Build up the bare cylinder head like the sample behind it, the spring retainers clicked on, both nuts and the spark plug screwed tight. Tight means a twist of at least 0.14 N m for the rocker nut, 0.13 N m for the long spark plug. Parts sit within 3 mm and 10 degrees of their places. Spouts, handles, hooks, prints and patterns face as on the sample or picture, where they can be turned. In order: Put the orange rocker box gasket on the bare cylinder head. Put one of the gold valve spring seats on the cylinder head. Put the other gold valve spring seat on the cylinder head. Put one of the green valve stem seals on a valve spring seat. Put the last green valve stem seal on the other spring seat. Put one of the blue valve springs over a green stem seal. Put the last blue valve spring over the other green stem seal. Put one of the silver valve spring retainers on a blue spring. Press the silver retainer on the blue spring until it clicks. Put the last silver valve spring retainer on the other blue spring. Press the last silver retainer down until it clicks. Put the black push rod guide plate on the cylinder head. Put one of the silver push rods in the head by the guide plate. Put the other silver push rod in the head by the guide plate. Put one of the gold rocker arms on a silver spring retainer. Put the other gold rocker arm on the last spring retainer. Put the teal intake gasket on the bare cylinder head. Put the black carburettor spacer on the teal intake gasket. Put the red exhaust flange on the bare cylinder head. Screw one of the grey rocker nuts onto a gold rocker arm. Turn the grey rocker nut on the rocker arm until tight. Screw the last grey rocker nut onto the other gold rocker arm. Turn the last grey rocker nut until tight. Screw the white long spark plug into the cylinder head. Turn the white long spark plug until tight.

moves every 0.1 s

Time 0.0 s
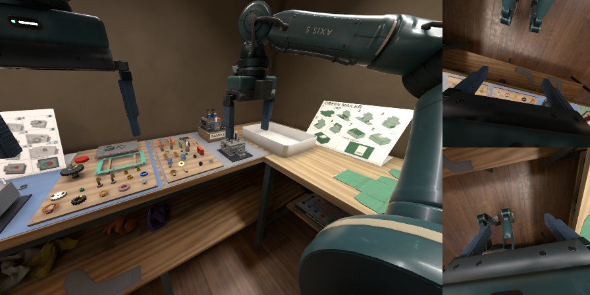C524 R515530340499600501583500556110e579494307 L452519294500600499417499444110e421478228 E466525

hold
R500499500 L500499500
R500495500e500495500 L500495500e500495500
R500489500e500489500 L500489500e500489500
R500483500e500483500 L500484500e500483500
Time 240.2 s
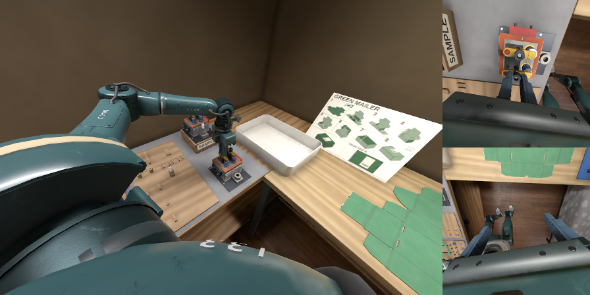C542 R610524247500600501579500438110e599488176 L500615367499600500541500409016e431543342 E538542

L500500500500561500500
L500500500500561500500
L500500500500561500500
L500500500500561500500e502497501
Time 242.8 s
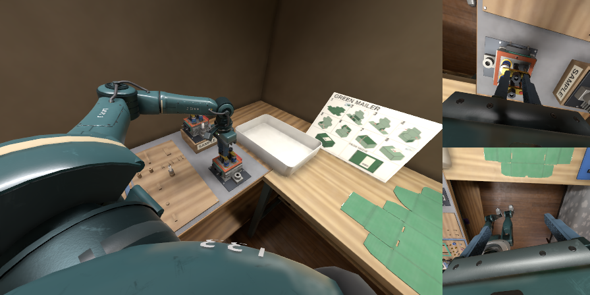C542 R610524247500600501579500438110e599488176 L499615367500600499433500574025e431542342 E538542

L500500500500442500500e500499500
L500500500500439500500
L501499500500439500500
L500500500500439500500
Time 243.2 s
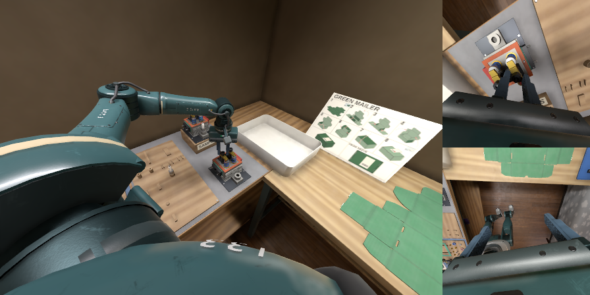C542 R610524247501600501579500438110e599488176 L500616367500600500400500509025e431543342 E538542

L500500500500439500500
L500500500500438500500e499497500
L500500500500438500500
L500500500500439500500
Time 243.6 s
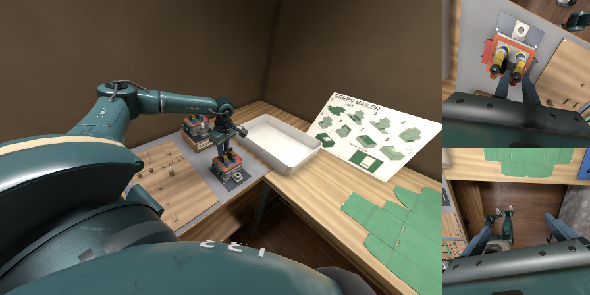C542 R610524247500600501579500438110e599488176 L500615367500600500438500422025e431542342 E538542

L500500500500439500500
L500500500500439500500
L500500500500439500500
L500500500500440500500e500499500
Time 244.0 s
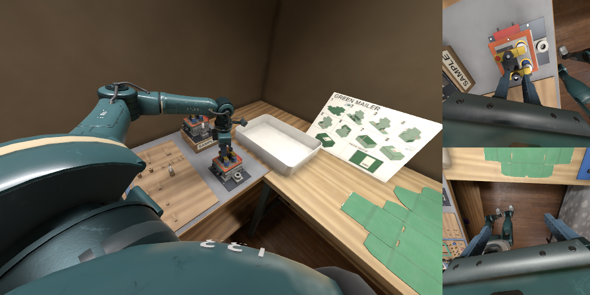C542 R610524247500600501579500438110e599488176 L500615367499600500519500402025e431543342 E538542

L500500500500439500500
L500500500500438500500
L500500500500439500500
L500500500500439500500
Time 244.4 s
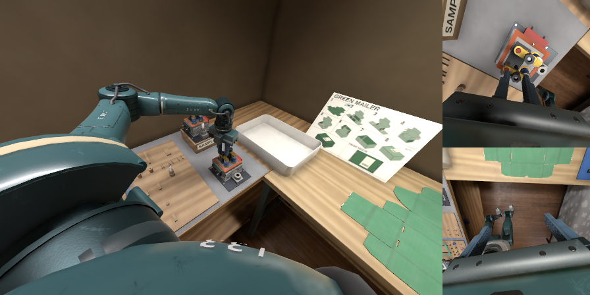C542 R610524247500600501579500438110e599488176 L500615367499600500588500452025e431544342 E538542

L500500500500439500500e500499500
L500500500500438500500
L500500500500438500500
L500501500500439500500
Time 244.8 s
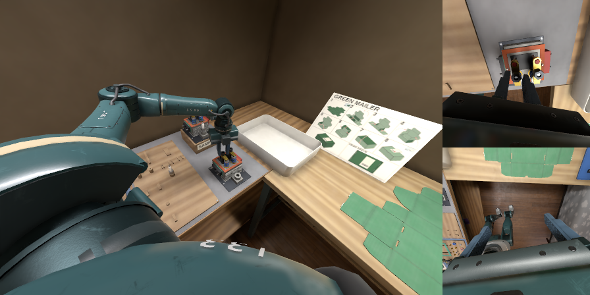C542 R610524247500600501579500438110e599488176 L500616367500600499593501537025e431544342 E538542

L500500501500439500500e502499501
L500500500500444500484
L500499500500463500500
hold
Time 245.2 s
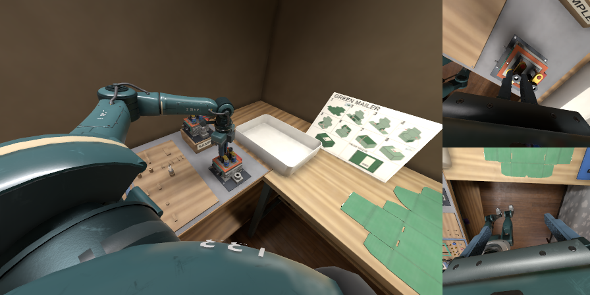C542 R610524247500600501579500438110e599488176 L500615367500600500553501585017e430544342 E538542

hold
L500500500500500500500
hold
L500500500500504500500
L500500500500524500500
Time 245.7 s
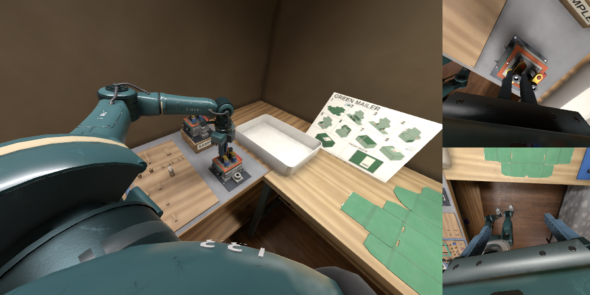C542 R610524247500600501579500438110e599488176 L500615367500600500553501585016e430544342 E538542

L500500500500546500500
L500500500500558500500
L500500500500561500500e502496501
L500500500500561500500
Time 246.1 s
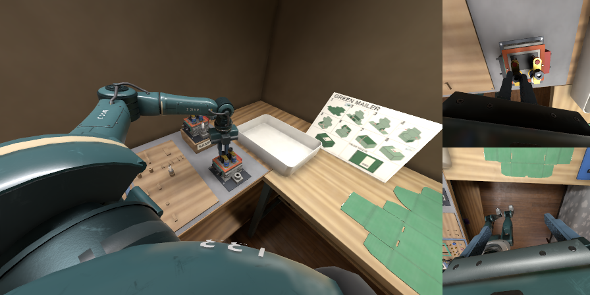C542 R610524247500600501579500438110e599488176 L500615367500600500596501527016e431544342 E538542

L500500500500561500500
L500500501500561500500
L500500501500561500500
L500500501500561500500
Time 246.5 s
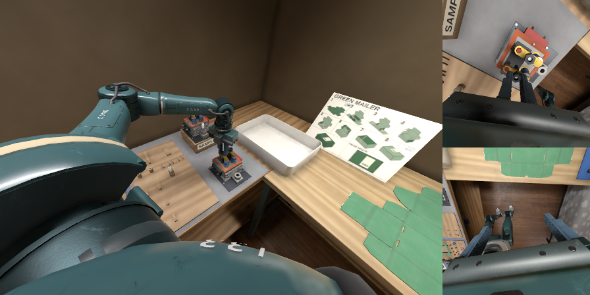C542 R610524247500600501579500438110e599488176 L499615367499600499583500444016e431544342 E538542

L500500500500561500500
L500500500500561500500e502497501
L500500500500561500500
L501500500500561500500
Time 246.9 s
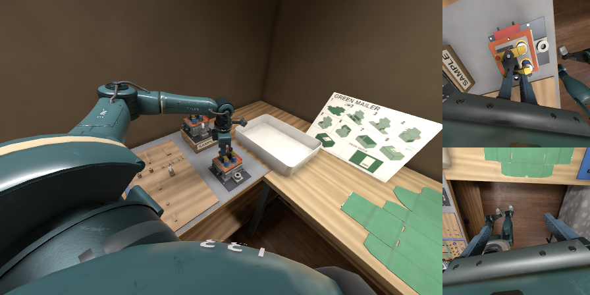C542 R610524247500600501579500438110e599488176 L499615367499600500499500400016e431543342 E538542

L501500500500561500500
L501500500500562500500
L501500500500562500500e500498500
L500500500500561499500
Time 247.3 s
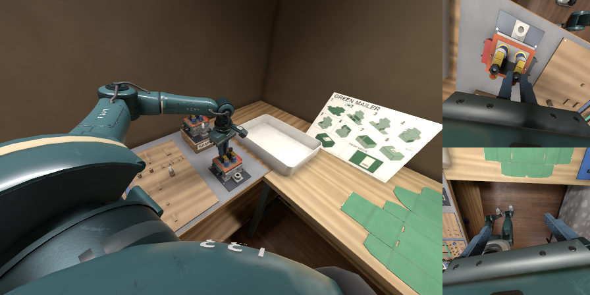C542 R610524247501600501579500438110e599488176 L499616367499600500422499437016e431543342 E538542

L500500500500561499500
L500500500500561500500
L500500500500561500500e502497501
L500500500500561500500
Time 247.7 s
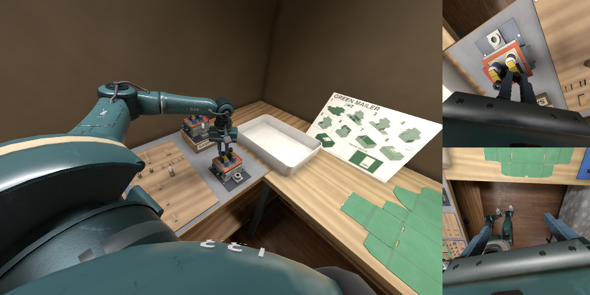C542 R610524247500600501579500438110e599488176 L499616367500600499402500519016e431543342 E538542

L500500500500560500500
L500500500500561500500
L500500500500557500500
L500500500500537500500
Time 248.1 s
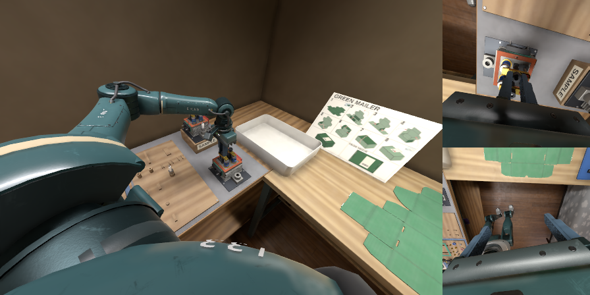C542 R610524247500600501579500438110e599488176 L499616367500600499447500585016e431543342 E538542

L500500500500515500500
hold
hold
L500500500500500500510
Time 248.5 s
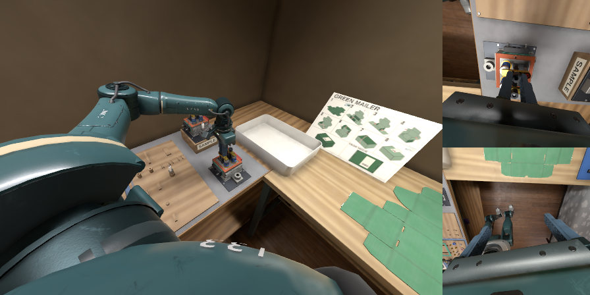C542 R610524247500600501579500438110e599488176 L500616367500600499452500588016e431543342 E538542

L500500500500500500509
hold
hold
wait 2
L500500500500496500500
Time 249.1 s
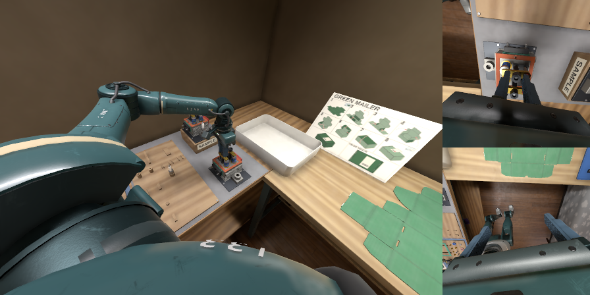C542 R610524247500600501579500438110e599488176 L500616367500600499452500588025e431543342 E538542

L500500500500476500500
L500500500500455500500e500499500
L500500500500444500500
L500500500500442500500
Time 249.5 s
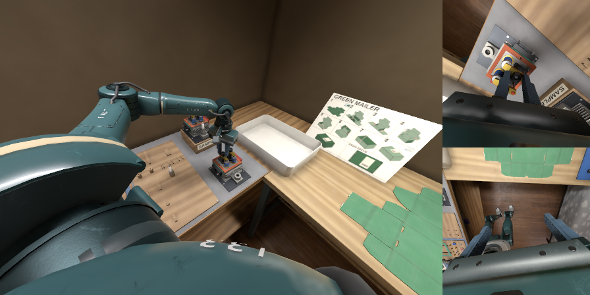C542 R610525247501600501579500438110e599488176 L500616367500600500410500543025e431543342 E538542

L500501500500441500500
L500500500500441500500e499497500
L500500500500442500500
L500499500500441500500
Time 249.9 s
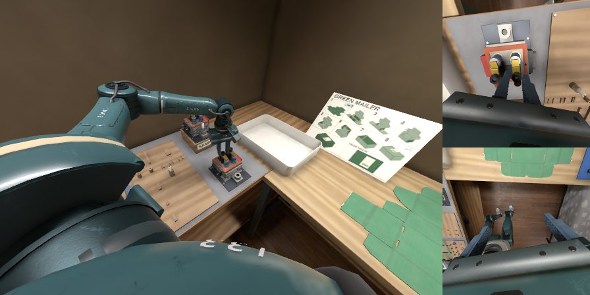C542 R610524247500600501579500438110e599488176 L500616367500600500404500470025e431542342 E538542

L500500500500442500500
L500500500500441500500
L500500500500442500500
L500500500500441500500e500499500
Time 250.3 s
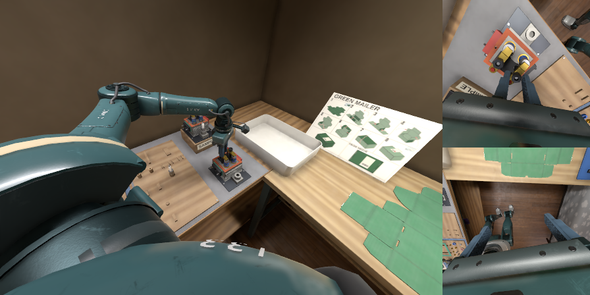C542 R610524247500600501579500438110e599488176 L500616367500600500468500405025e431543342 E538542

L500500500500441500500
L500500500500442500500
L499501500500442500500
L500500500500441500500
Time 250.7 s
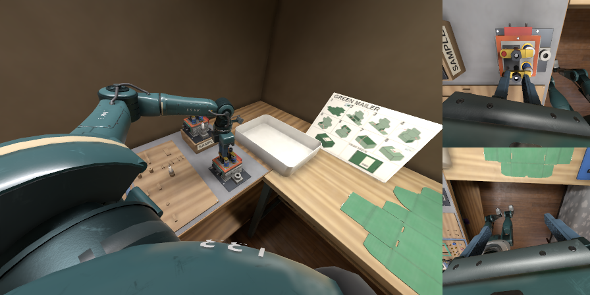C542 R610524247500600501579500438110e599488176 L499616367500600500549500413025e431544342 E538542

L500500500500441500500e502498501
L500500500500441500500
L500500500500441500500
L500500500500446500484
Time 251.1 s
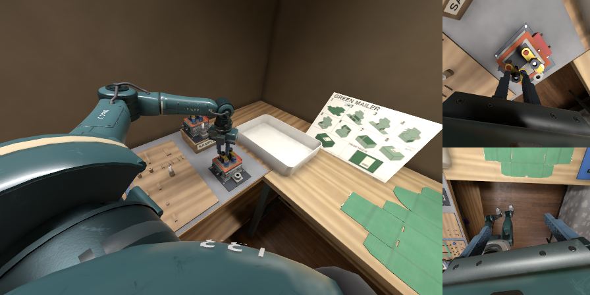C542 R610524247500600501579500438110e599488176 L499616367500600500595500468025e431544342 E538542

L500500500500465500500
L500500500500486500500
hold
hold
hold
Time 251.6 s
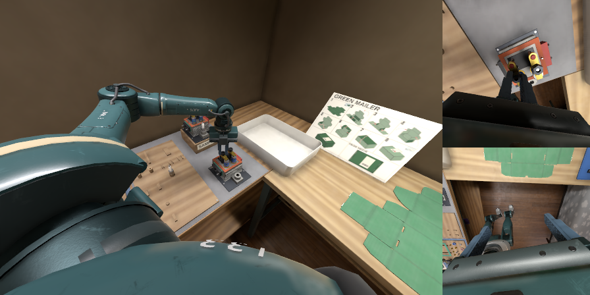C542 R610524247500600501579500438110e599488176 L499616367500600500600500499016e431544342 E538542

L500500500500504500500
L500500500500523500500
L500500500500544500500
L500500500500555500500e502496501
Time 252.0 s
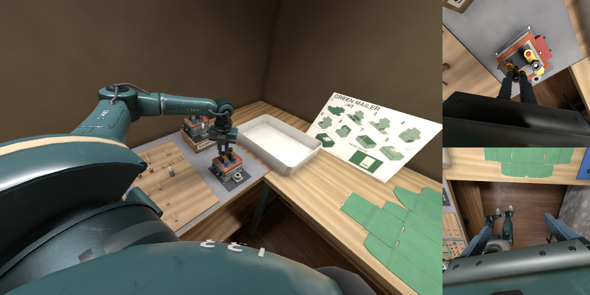C542 R610524247500600501579500438110e599488176 L499616367500600500595500468016e431544342 E538542

L500500500500557500500
L500500500500557500500
L500500500500558500500
L500500500500558500500
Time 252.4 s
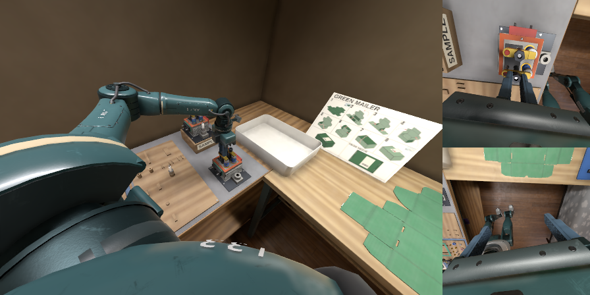C542 R610524247500600501579500438110e599488176 L500616367499600500551500414016e431543342 E538542

L500500500500558500500
L500500500500558500500
L500500500500558500500e499496500
L500500500500558500500
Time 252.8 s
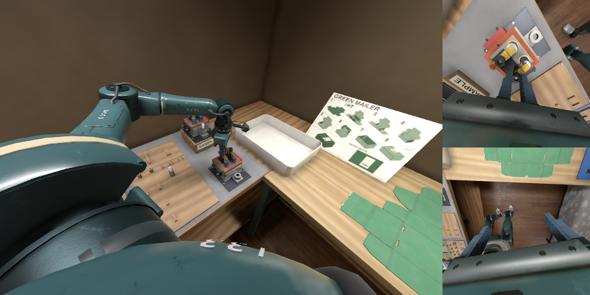C542 R610524247500600501579500438110e599488176 L500616367499600500461499408016e431543342 E538542

L500500500500557500500
L500500500500558500500
L500500501500558499500
L500500501500558499500
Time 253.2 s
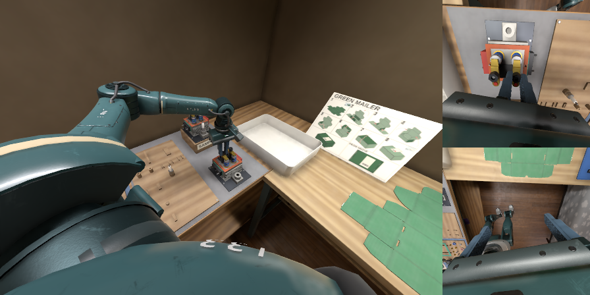C542 R610524247500600501579500438110e599488176 L500615367499600500410499457016e431543342 E538542

L500500501500557500500e500498500
L500500501500558500500
L500500501500558500500
L500500501500558500500
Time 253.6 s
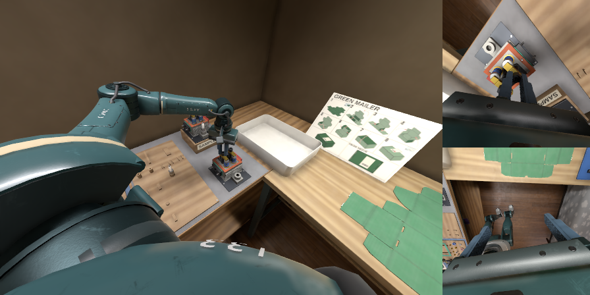C542 R610524247501600501579500438110e599488176 L499616367500600499412500547016e431543343 E538542

L501500500500553500500e500498500
L501500500500535500500
L500500500500516500500
hold
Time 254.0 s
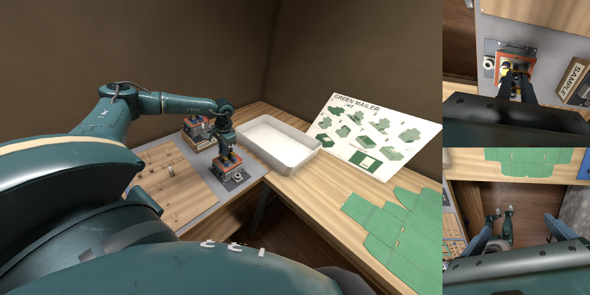C542 R610524247500600501579500438110e599488176 L500616367499600499445501583018e431543343 E538542

hold
L500500500500501500510
L500500500500501500506
hold
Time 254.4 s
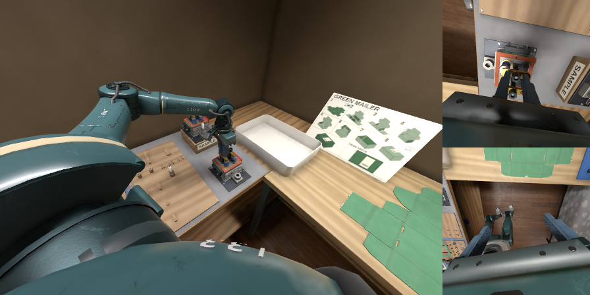C542 R610524247500600501579500438110e599488176 L500616367499600499446500584024e431543343 E538542

hold
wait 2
L500499500
L500494500
L498488499500498500500
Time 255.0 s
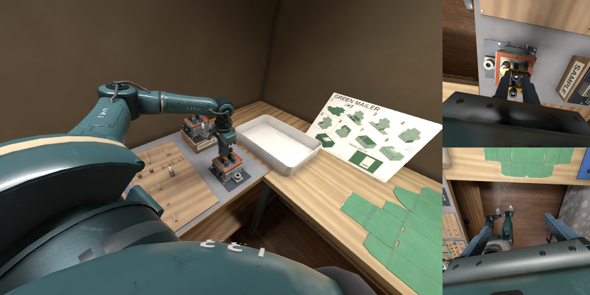C542 R610524247500600501579500438110e599488176 L500615367500600499446501584024e431543342 E538542

L491484499500489500500
L482485498500478500500
L472493497500466500500
L466503496500457500500
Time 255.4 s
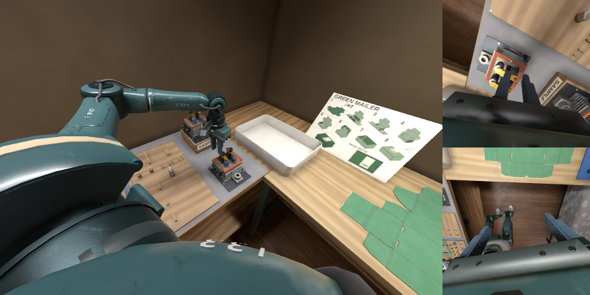C542 R610524247500600501579500438110e599488176 L493610367500600499424500565024e424541340 E538542

L463509496500454500500
L463510497500453500500
L463510496499454499500
L463510496500453499500
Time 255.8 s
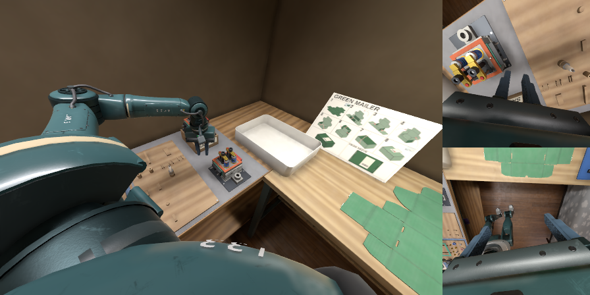C542 R610524247500600501579500438110e599488176 L475614365501600499400501496024e411542333 E538542

L463510496500453500500
L464510496500454500500
L463510495499454500500
L463510496499453500500
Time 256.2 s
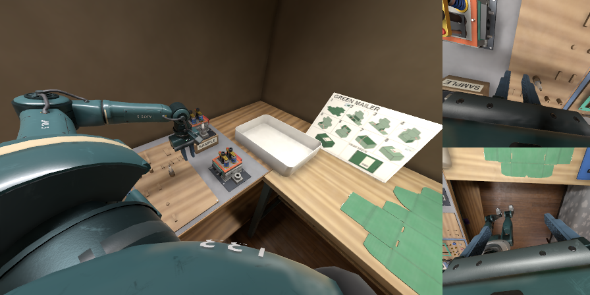C542 R610524247500600501579500438110e599488176 L460618363501600500424501435024e401541324 E538542

L463510496499453500500
L463510496500453500500
L464510496500454500500e483498479
Re500502501 L465510496500456500500e484500479
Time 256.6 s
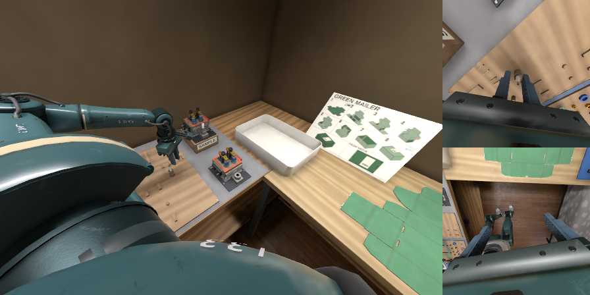C542 R610524247500600501579500438110e599488176 L447622362501600500473500404024e393539316 E538542

L473507497500465500500
L481504498500476500500
L490503499500488500500
hold
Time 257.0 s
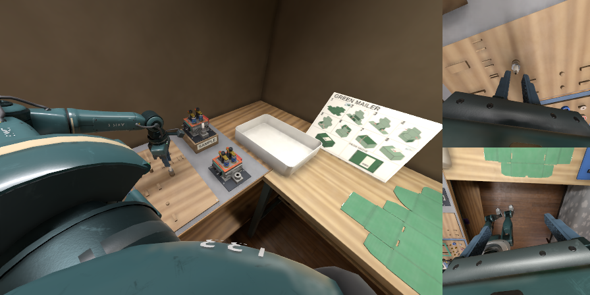C542 R610524247500600501579500438110e599488176 L438624361501600501511501401024e390539310 E538542

hold
hold
L500503500
L500506500499500501500
L500511500
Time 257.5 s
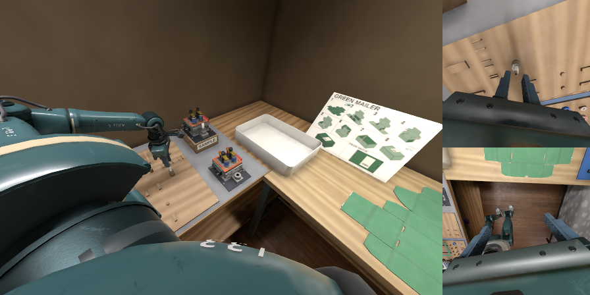C542 R610524247500600501579500438110e599488176 L438625361500600500511500401024e390539311 E538542

L500513500499500501500
L499514500
L500513500
L500513500
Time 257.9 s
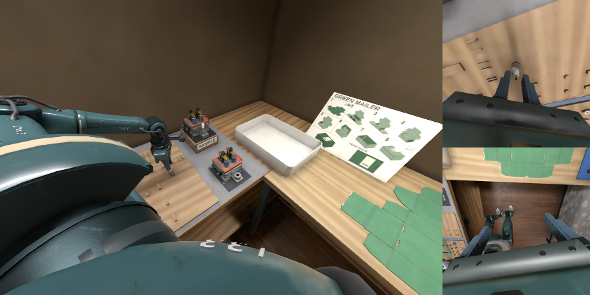C542 R610524247500600501579500438110e599488176 L438630361500600499511499401024e392540314 E538542

L500513500
L500511500
L500508500
hold
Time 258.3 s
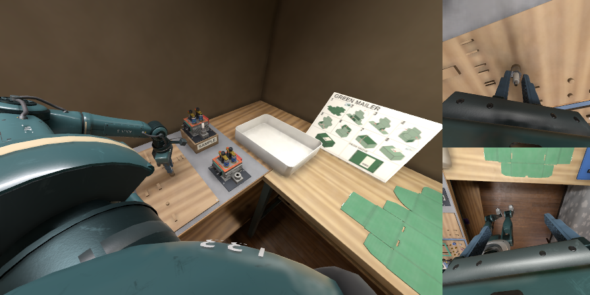C542 R610524247500600501579500438110e599488176 L438635361500600499510499401024e393540315 E538542

L500501500500500500482
L500500500
hold
hold
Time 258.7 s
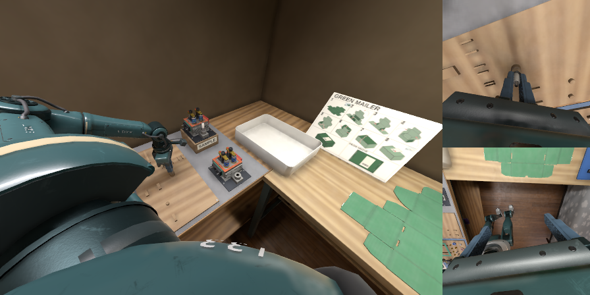C542 R610524247500600501579500438110e599488176 L438635361500600499510499401012e393540316 E538542

hold
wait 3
L500499500
L500495500
L501488500
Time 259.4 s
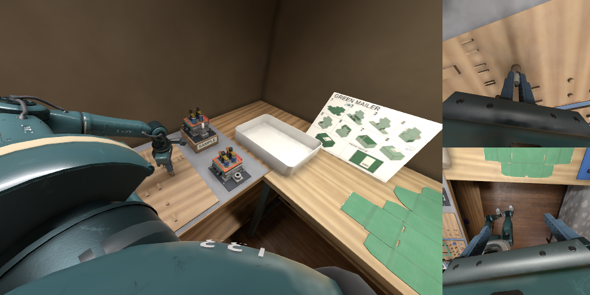C542 R610524247500600501579500438110e599488176 L438635361500600499510499401011e393540315 E538542

L503478500
L507471499500497500500
L519472498500482500500
L531477497499466500500
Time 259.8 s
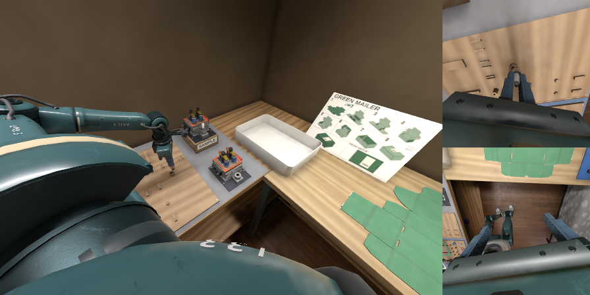C542 R610524247501600501579500438110e599488176 L441624361500600500520500402011e391539313 E538542

L541482497499457500500
L545485497500455500500
L546486496500454500500
L545486496500455500500e521502524
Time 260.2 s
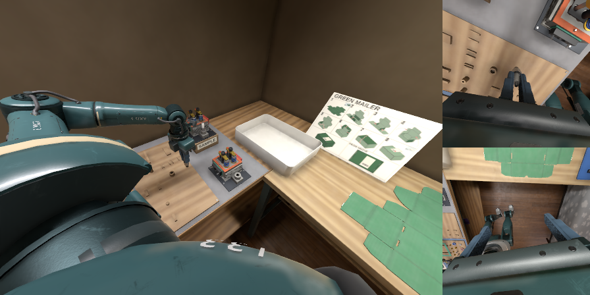C542 R610524247501600501579500438110e599488176 L461617359500600499579500439011e398541321 E538542

L546486496500454499500e524499525
L546486496500454499500e527498525
L545486496499454499500e528498523
L545485496499454500500
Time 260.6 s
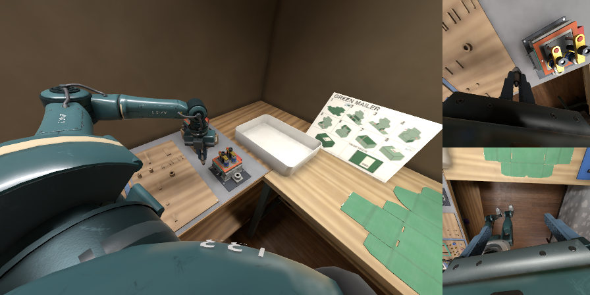C542 R610524247500600501579500438110e599488176 L480611357501600499600499500011e409541331 E538542

L545485496499454500500
L545486496500455500500
L545490496500454499500
L545496495500454499500
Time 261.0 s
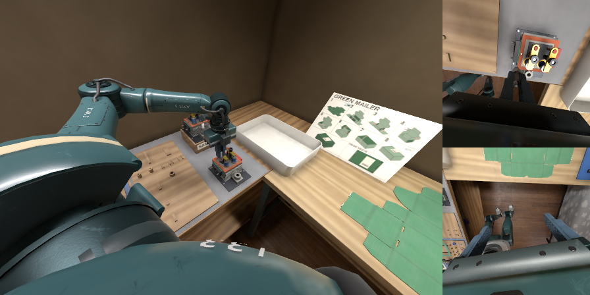C542 R610524247501600501579500438110e599488176 L499606355501600500580499560011e423540340 E538542

L543511496500456500500e540502515
L540524497500460500500
L532533497500467500500
L523535497499475500500
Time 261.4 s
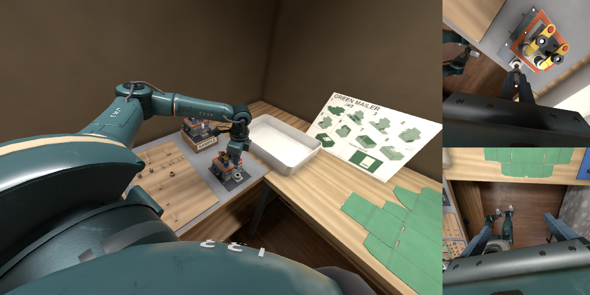C542 R610524247501600501579500438110e599488176 L513615354500600500543500591011e440543345 E538542

L512528499499486500500
L504519500500495501500
L500509500
hold
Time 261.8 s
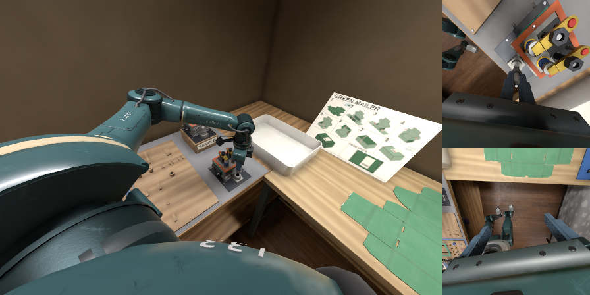C542 R610524247501600501579500438110e599488176 L516624353499600500531500595011e445547345 E538542

hold
L500502500
L500505501
L500508501
L500508500
